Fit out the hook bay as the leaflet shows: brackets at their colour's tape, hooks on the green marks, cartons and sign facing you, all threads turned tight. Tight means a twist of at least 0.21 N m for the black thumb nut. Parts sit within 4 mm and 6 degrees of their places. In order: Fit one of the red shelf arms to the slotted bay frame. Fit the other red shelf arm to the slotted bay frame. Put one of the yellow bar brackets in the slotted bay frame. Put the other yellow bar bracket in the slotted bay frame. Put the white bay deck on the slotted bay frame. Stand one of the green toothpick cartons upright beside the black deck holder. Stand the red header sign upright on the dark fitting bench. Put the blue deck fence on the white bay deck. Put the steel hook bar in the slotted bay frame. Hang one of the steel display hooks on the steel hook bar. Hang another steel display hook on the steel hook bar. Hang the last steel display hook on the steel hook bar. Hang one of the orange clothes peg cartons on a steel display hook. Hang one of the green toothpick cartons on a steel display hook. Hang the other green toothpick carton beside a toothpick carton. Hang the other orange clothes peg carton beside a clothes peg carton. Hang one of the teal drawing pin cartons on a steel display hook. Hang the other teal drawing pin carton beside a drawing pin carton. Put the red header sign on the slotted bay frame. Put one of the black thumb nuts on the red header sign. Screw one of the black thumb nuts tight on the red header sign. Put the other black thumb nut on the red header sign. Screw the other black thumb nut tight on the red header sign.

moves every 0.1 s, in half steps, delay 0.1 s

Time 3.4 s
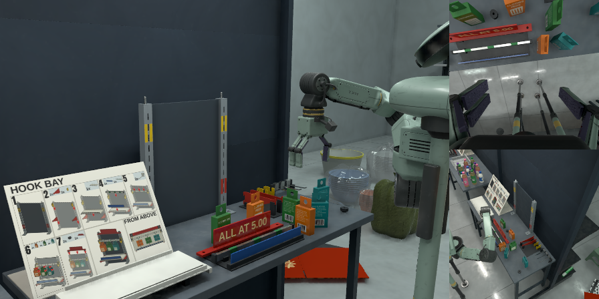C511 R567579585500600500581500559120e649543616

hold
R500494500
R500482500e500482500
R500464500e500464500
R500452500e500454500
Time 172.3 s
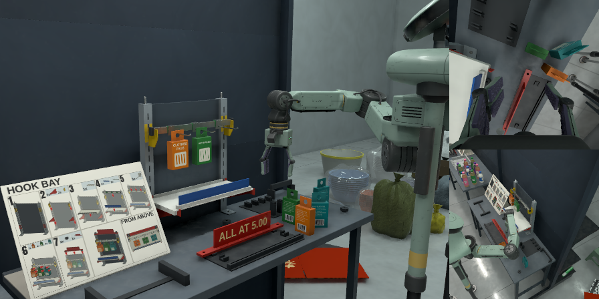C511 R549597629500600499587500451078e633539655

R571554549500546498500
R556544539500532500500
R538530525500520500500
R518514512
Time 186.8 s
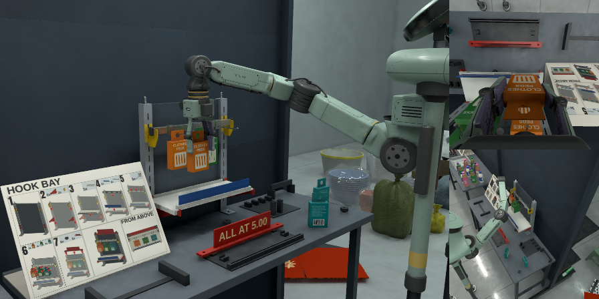C511 R480567591501600499428500431065e564529614

hold
hold
hold
R488500514502500500500
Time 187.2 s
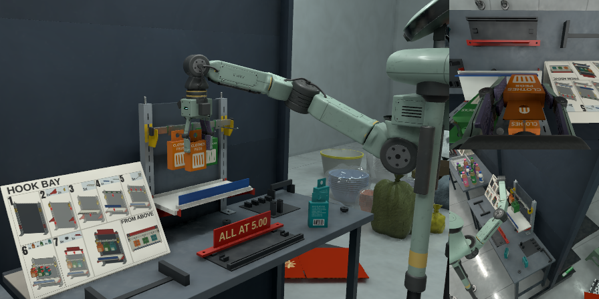C511 R479566591500600499427500431065e563529614

R475502527
R470506532
R472510530500500502500
R475508527
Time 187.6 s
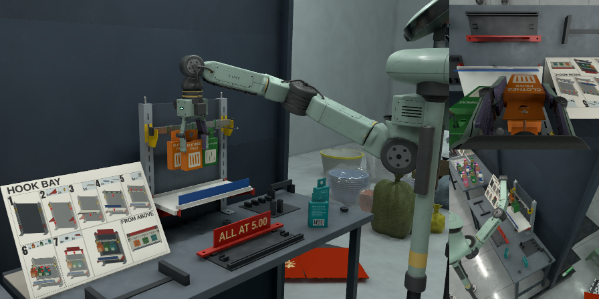C511 R475567596501600500427500431065e560531610

R477508525
R479508521
R484506516
R491502509
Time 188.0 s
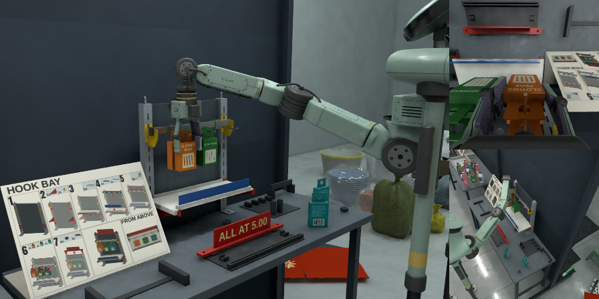C511 R470569601500600500427500431065e556533605

hold
hold
R500500500500500500513
hold
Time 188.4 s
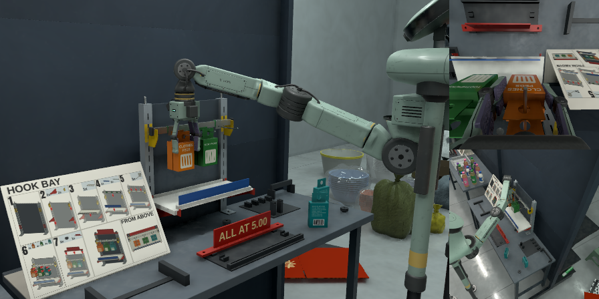C511 R469569602500600500427500431065e555534604

hold
hold
hold
hold
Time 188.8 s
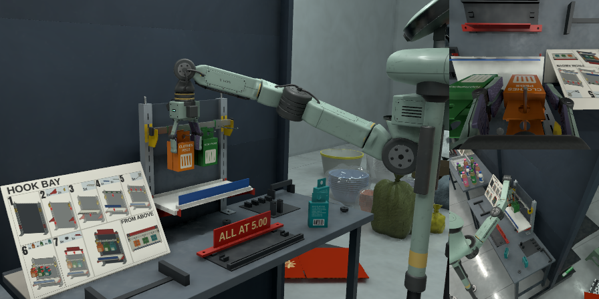C511 R469569602500600500427500431078e555534604

hold
hold
R519496477
R544494454
R572494448
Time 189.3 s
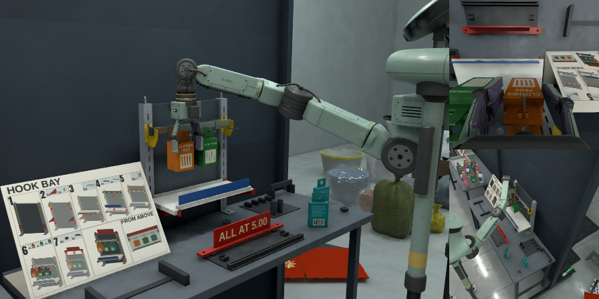C511 R471569599500600500427500431078e557533606

R590498452
R600504481
R606510510e581490582
R606514536498502498500e587496581
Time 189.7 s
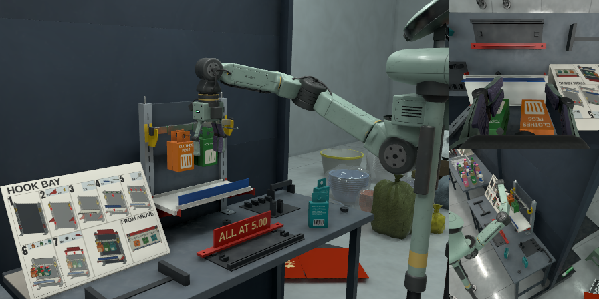C511 R491569592499600501427500431078e571527622

R596516552e586500571
R591516561e587502563
R590518567499502496500e590508557
R588518569
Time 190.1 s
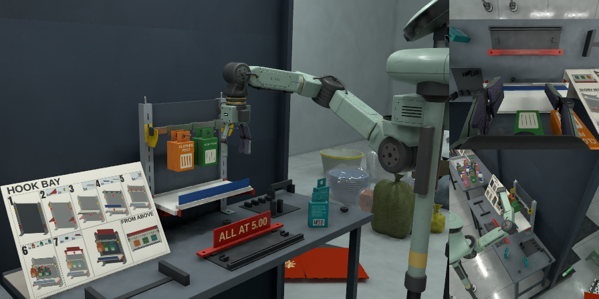C511 R511572603498600501427499432078e590527639

R586520571500502498500
R584522570498502498500
R586526571
R586530571500502498500
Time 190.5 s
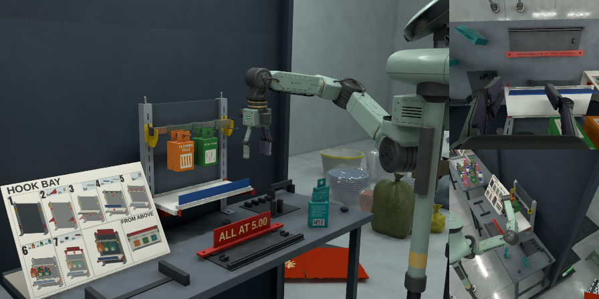C511 R527576616499600500426499433078e611529648

R582534570500504498500
R580536570
R580536568500502498500
R580534568e588534507
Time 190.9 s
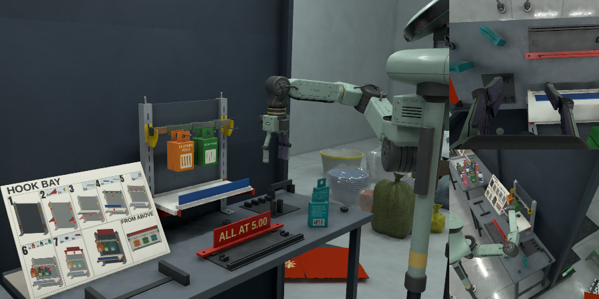C511 R547584633499600500424499435078e632535654

R578534568502502498500e583538503
R578538570e582532495
R578538570500502498500e584534491
R578536568
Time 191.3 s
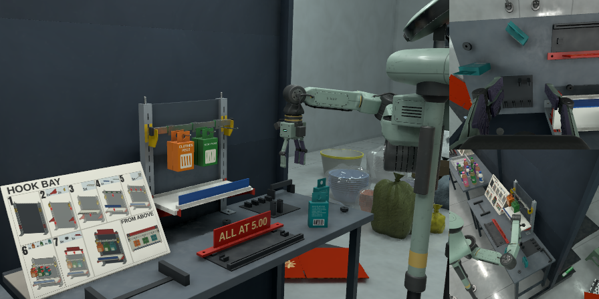C511 R562591646499600500424500435078e651543654

R580538570500502498500
R578538568
R578538570502502500500
R573538567
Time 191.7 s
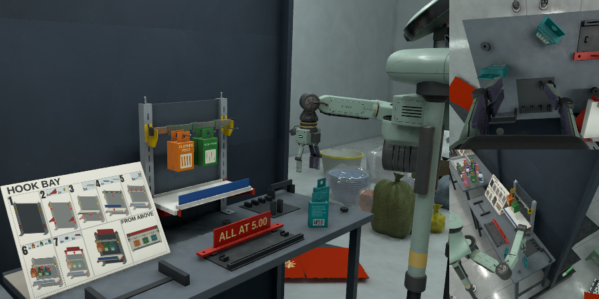C511 R579599661500600499423500436078e668550650

R571538565
R555530549
R536520531
R518510516
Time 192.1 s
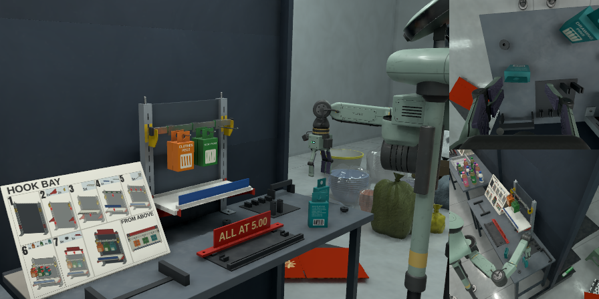C511 R594607675499600500423500437078e679555646

hold
R500500500
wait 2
R502520502500504498500
R504542503500506498500
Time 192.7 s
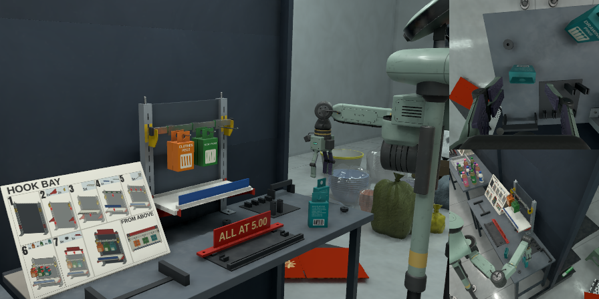C511 R596608676500600500422500437078e680556645

R503552504500506500500
R502552502
R502548502500502500500
R500544500
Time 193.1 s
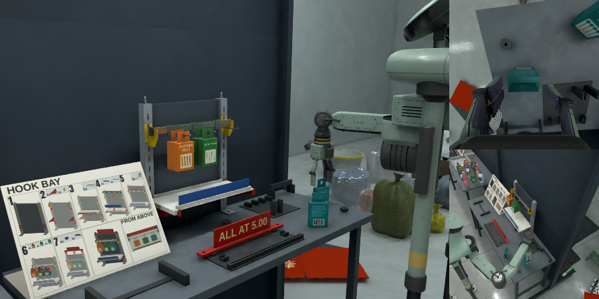C511 R596618677501600500420501440078e681561645

R500538500
R500530500
R500516500
hold
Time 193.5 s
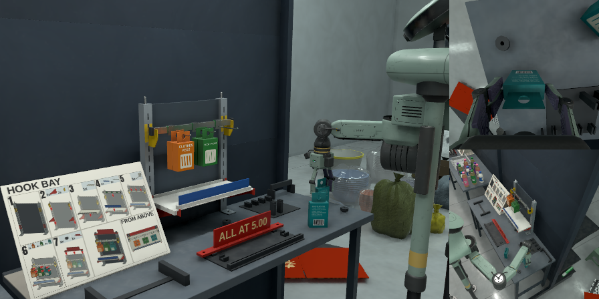C511 R596626677501600500420501440078e681564645

hold
hold
R500500500500500500483
hold
hold
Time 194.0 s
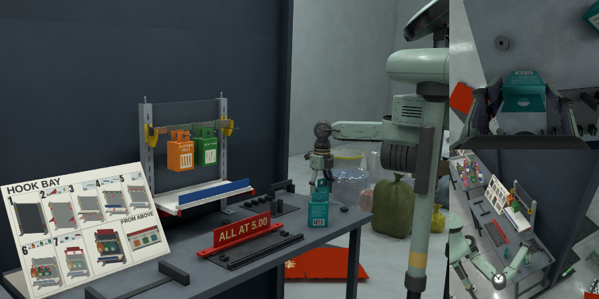C511 R596627677501600500420501440077e681565645

hold
hold
hold
hold
hold
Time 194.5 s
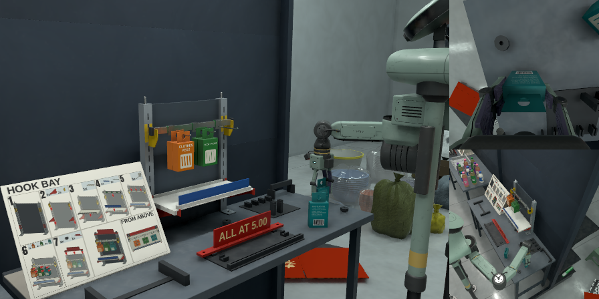C511 R596627677501600500420501440065e681565645

R498472498500492500500e500494500
R495442495500480500500
R480420487500460500500
R464414474498442500500
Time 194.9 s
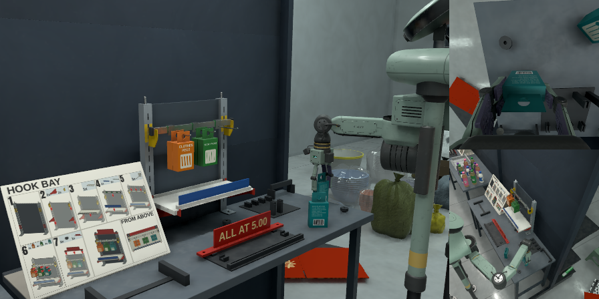C511 R596619676500600500427501432065e681563645

R449424462498432500500
R442436455500426500500
R437450452500424500500
R435456450498422500500e446466519
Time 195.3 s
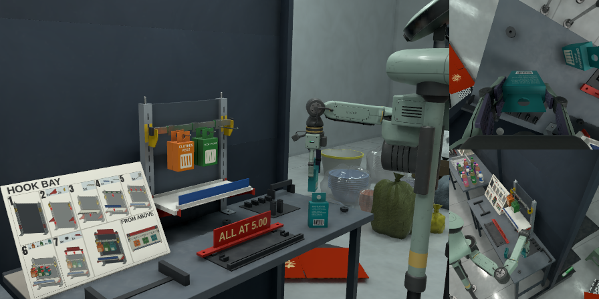C511 R584603668500600501470501405065e673555649

R437462450498422500500e446460515
R439466450500422500500e446472515
R443468449500422500500
R445468449498422500500
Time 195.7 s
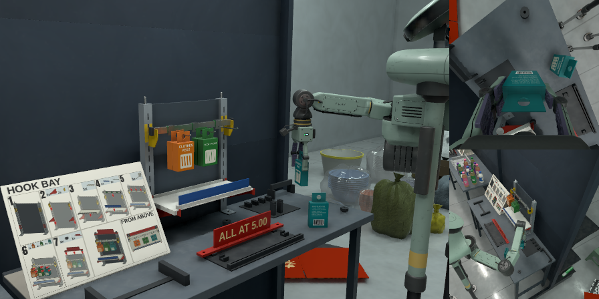C511 R571595657501600500528500404065e662548653

R447468449498424500500e444464505
R449466448498424500500e446462503
R449462448500424500500
R449462450500422500500
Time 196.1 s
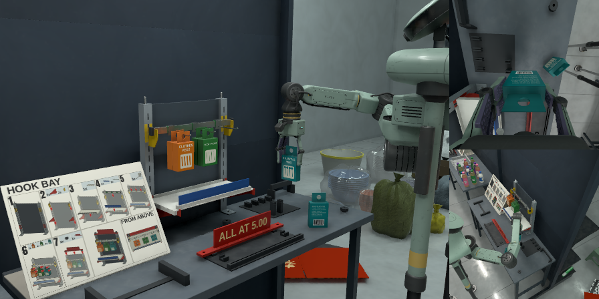C511 R561589647501600500571499430065e649543655

R445462453500422500500
R442460457498424500500e431478497
R432458461498422500500e428462489
R427460465500422500500
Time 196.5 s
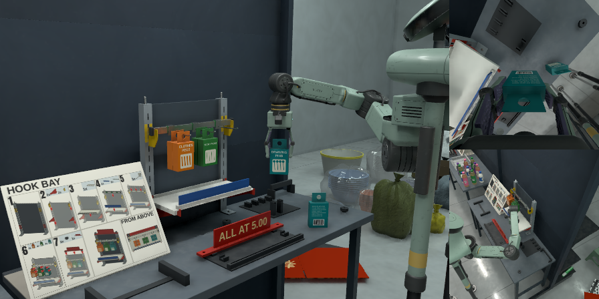C511 R549581637501600500598499480065e635540656

R419462470500424502500
R414462473500426502500
R410462478500428502500
R413466483500436502500
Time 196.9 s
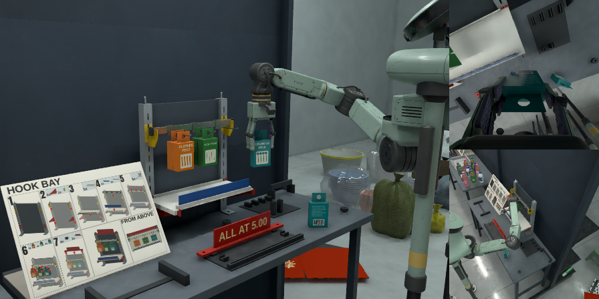C511 R532572630501600500593499536065e615537653

R430476493500454500500
R452486502502472500500
R476494505502486502500
R494498503
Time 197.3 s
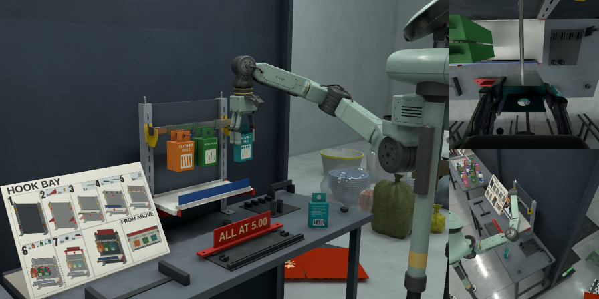C511 R516566628501600500573499568065e599536647

hold
hold
hold
R488500514500502502500
R475500527501502504500
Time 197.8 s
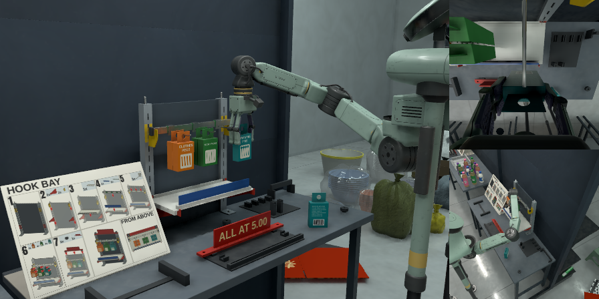C511 R516566628501600500573499568065e599536647

R470504532501500504500
R468508534
R468506534
R467504537
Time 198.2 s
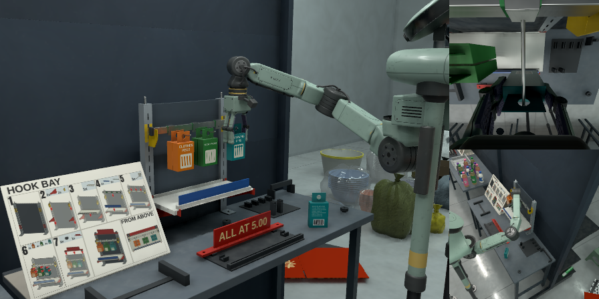C511 R510567635499600500573501568065e595537646

R468504534
R470504530
R475504525
R480506519
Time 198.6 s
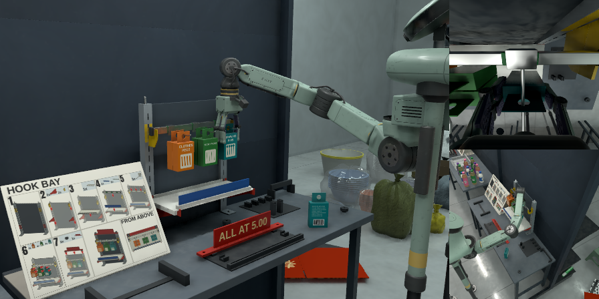C511 R504568642499600500573501568065e589538643

R491504511
hold
hold
R500500500
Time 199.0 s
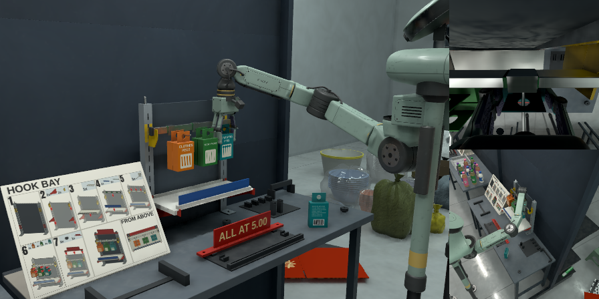C511 R501569645498600501573501568065e587538642

hold
hold
R498500498
hold
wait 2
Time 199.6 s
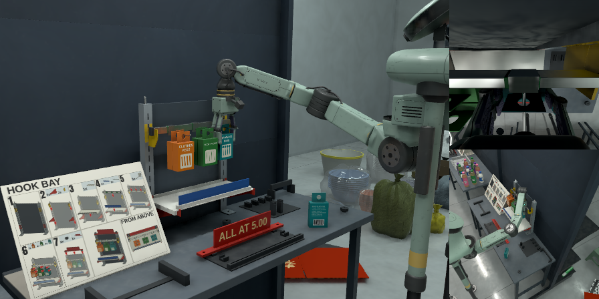C511 R501569645498600501573501568065e587538642

R500500500500500500513
hold
hold
hold
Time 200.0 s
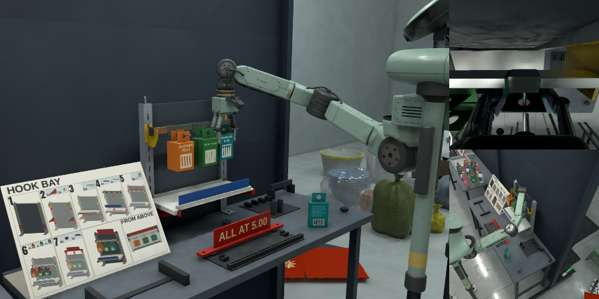C511 R501569645498600501573501568073e587538642

hold
hold
R519498479
R541496458
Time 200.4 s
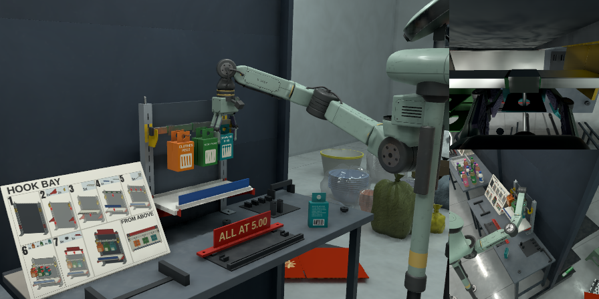C511 R501569644498600501573501568078e587538642

R559496440
R570498432498502500500
R579508439498506500500
R588520452498514498500
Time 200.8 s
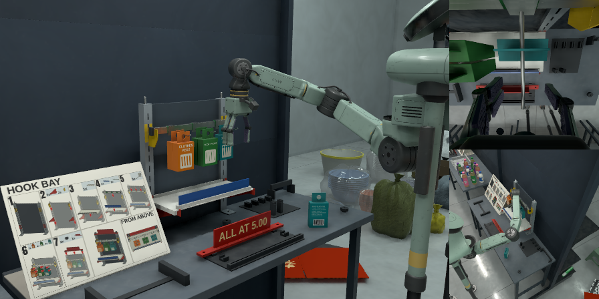C511 R514569632497600501574501567078e597538647

R591534472498522498500
R593544488498526498500
R591550498496530499500e595502520
R589554502496534497500e600488509
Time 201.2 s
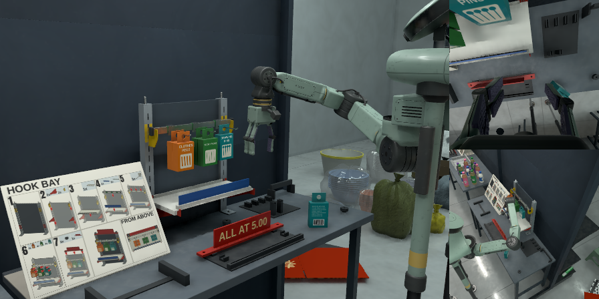C511 R531575626497600501583501556078e615540654

R594556506497536496500e600496505
R592554506498536498500
R590554506498534498500
R590554506498534498500
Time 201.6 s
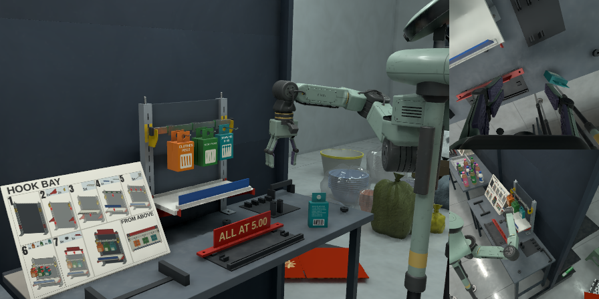C511 R550587627498600501594501534078e636540655

R590554506498532498500
R588552507498530498500
R585552505500526498500
R581552503500520498500
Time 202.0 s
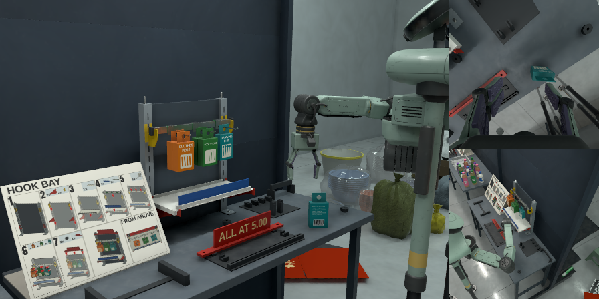C511 R572600629499600500600501508078e657546653

R561540504500512498500
R539528503
R518514502
hold
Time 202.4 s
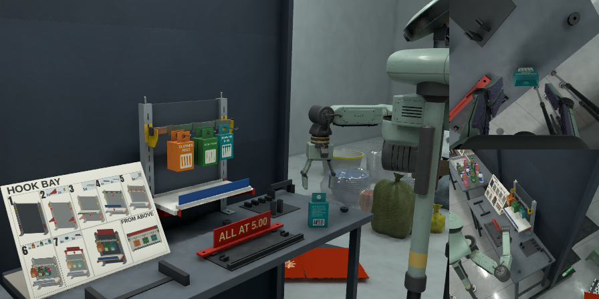C511 R584608629500600500600500500078e672551649

R500500500
hold
hold
R500522502500498500500
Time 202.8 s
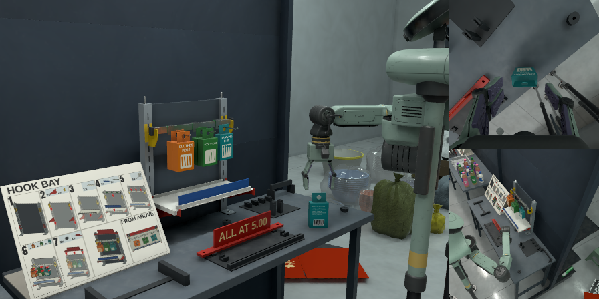C511 R584608630500600500600500500078e672551649

R502544502500496500500
R502554502
R502550500500498500500
R502548500
